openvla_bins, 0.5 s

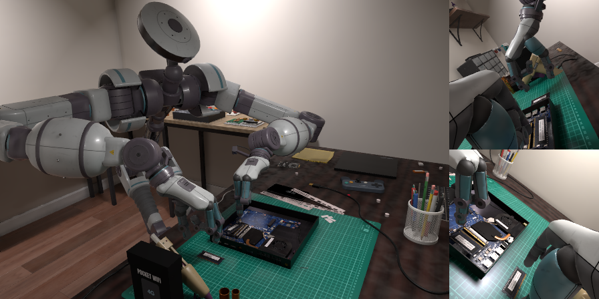R -60 217 813, 10 94 31, 92 2 -38, 39, tips 21 17 153, 22 98 154, 9 55 93. L 51 179 938, -11 99 -7, 31 10 94, 0, tips 29 -55 100, 26 -59 153, 8 -54 93. Base. Camera 1273, -3 -95 -31

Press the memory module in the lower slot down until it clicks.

121 131 124 130 159 139 83 128 128 128 128 128 128 128 128 128 118 137 117 128 132 129 0 128 128 128 128 128 128 128 128 128 128 128 128
